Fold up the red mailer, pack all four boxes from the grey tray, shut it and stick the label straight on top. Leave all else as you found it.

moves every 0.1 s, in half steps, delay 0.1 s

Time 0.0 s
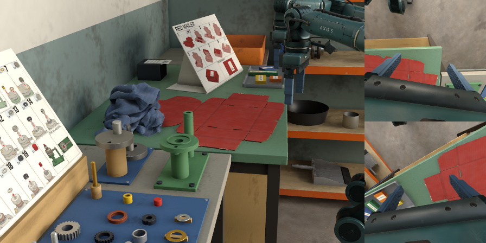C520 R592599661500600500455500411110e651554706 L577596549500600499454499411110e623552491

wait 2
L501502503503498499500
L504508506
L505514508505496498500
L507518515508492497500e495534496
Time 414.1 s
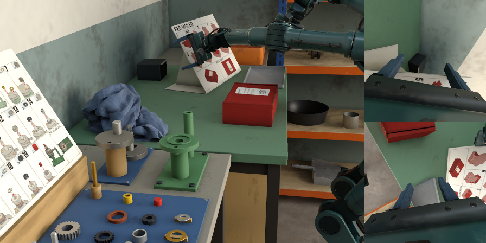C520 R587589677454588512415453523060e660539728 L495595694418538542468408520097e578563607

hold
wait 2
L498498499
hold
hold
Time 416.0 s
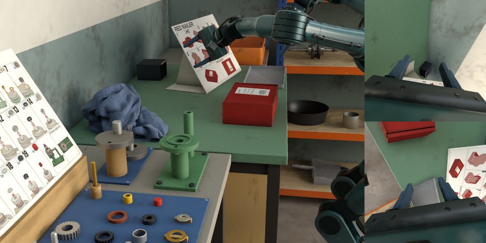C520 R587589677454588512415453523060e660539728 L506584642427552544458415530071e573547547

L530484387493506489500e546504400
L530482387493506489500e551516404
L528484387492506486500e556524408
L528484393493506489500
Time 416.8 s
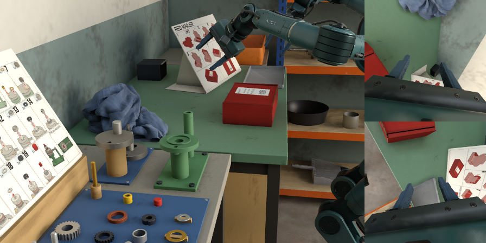C520 R587589677454588512415453523060e660539728 L517578603437564544450423540071e590553515

L500500500
L496500494498500499460
L480504458490496498460
L463510417480490497460
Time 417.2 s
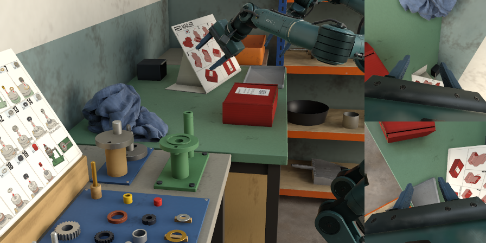C520 R587589677454588512415453523060e660539728 L516578602438565544449424540069e590552515

L453512399476488495460
L452512401477490493460
L451510398477490493460e503496497
L452510396476488495467
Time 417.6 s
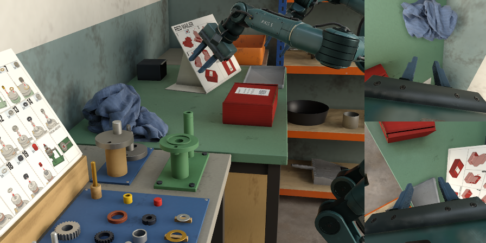C520 R587589677454588512415453523060e660539728 L508580583438573528443433548033e592554513

L453510399476488495500
L453512399474488495500
L450510400474488495500
L450512400474488495500
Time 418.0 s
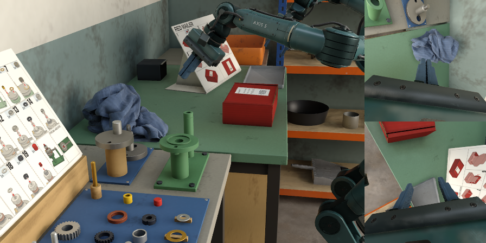C520 R587589677454588512415453523060e660539728 L498583561440579510436445554000e591554513

L451512398476488495500e486482520
L456510406478488496500e485482522
L473502443485492499500
L490502481
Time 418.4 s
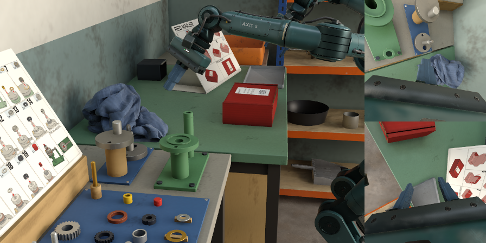C520 R587589677454588512415453523060e660539728 L488585539444582490429458556000e588551518

hold
L502500501500500500500
hold
hold
L499498502 B501503498
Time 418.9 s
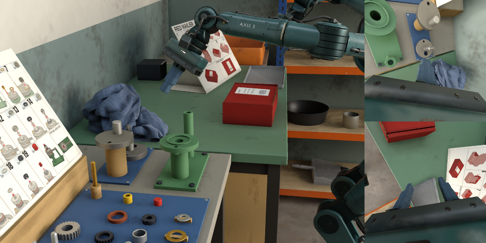C520 R587589677454588512415453523060e660539728 L487585536444582488428460557000e588551518

B501508493
B501515488
B502520484
B503525480
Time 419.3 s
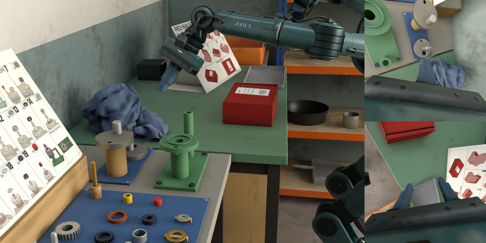C520 R587589676454588513415453524060e660539726 L483585538444582489429460558000e584551517

B503529476
B503532474
B504534472
B504536471
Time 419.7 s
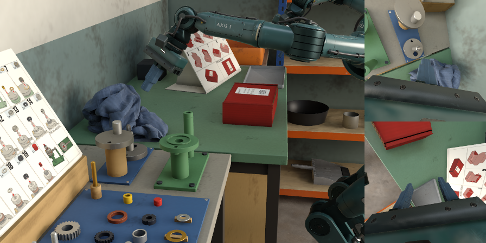C520 R584589672456588516417453531060e661539715 L470585542443582493434460563000e566550514

B504536471
B504535472
L500500500 B504533473
B503529476
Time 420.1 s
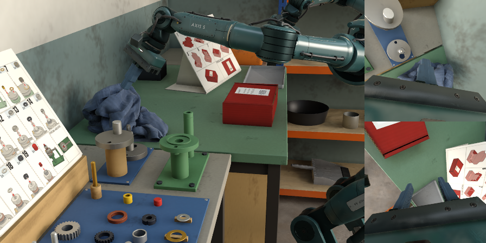C520 R580589668457588520420453537060e661539707 L457585548443582497439460568000e553550512

B503526479
B502521483
B502516487
B501510491
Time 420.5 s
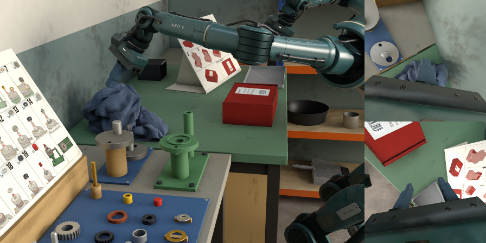C520 R577589666458588523423453542060e660539699 L446585553443582501444460572000e540550512

hold
hold
hold
hold
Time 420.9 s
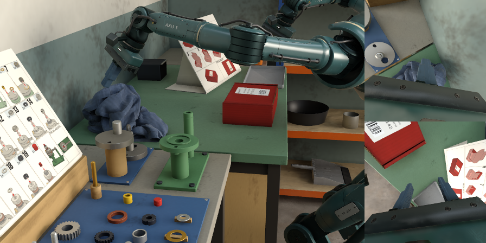C520 R577589665459588523423453543060e660539697 L444585555443582502445460573000e537550512

hold
L487538501
L471576502
L465594502
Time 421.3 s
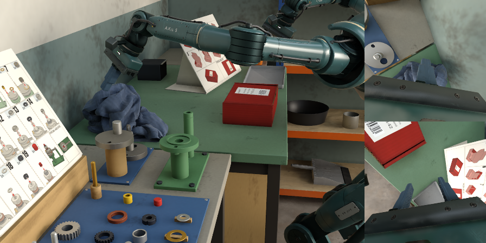C520 R577589665459588523423453543060e660539697 L442590555443582502445460573000e537551513

L467592502
L471584502
L471582502
L476574506
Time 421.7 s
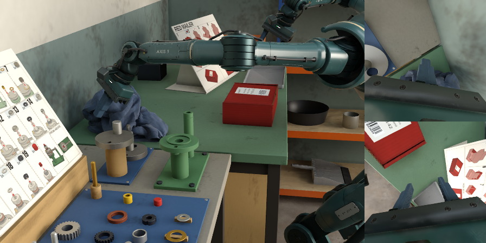C520 R577589665459588523423453543060e660539697 L435610555443582502445460573000e533556518

L485568511
L492556516
L497546518
L506534524
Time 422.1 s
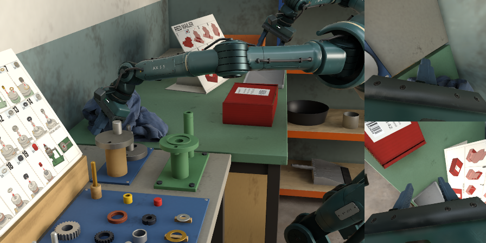C520 R577589665459588523423453543060e660539697 L432624558443582502445460573000e531562525

L513522528
L516514532
L518510530
L518504530
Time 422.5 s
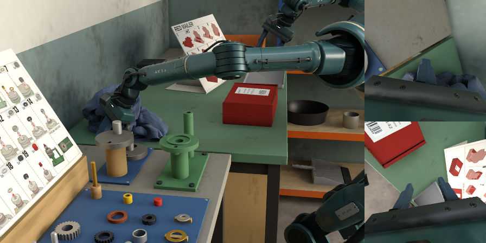C520 R577589665459588523423453543060e660539697 L436629565443582502445460573000e530563528

L517500530
L516500532
L516500532
L516500532
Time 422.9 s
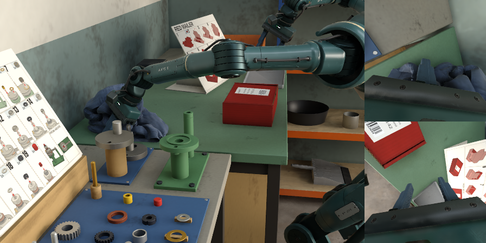C520 R577589665459588523423453543060e660539697 L439629571443582502445459573000e530563528

L518500532
L517500530e497490514
L517500530
L516500532
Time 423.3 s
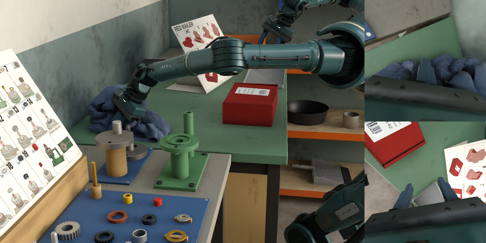C520 R577589665459588523423453543060e660539697 L442629577442582502445459573000e529561530

L516500532
L510500519
hold
hold
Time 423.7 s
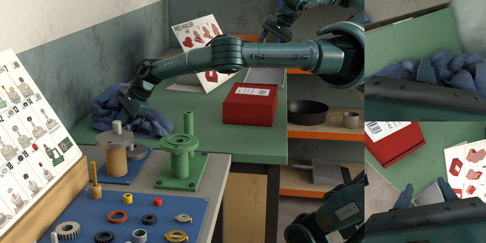C520 R577589665459588523423453543060e660539697 L445628583442582502445459573000e529561533

hold
hold
hold
L502502501
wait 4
L503500508
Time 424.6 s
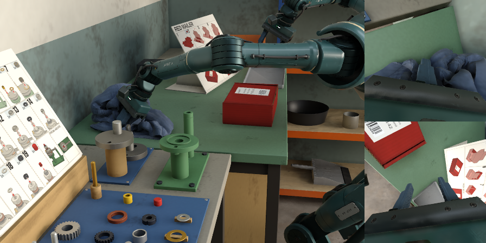C520 R577589665459588523423453543060e660539697 L445629583443582502445459573000e529561533

L507498515
L508498518
L506498513
L494496487
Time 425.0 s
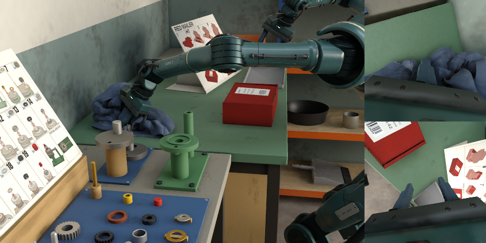C520 R577589665459588523423453543060e660539697 L446628585443582502445459573000e529560534

L483490461
L475488448
L473488447
L478480451
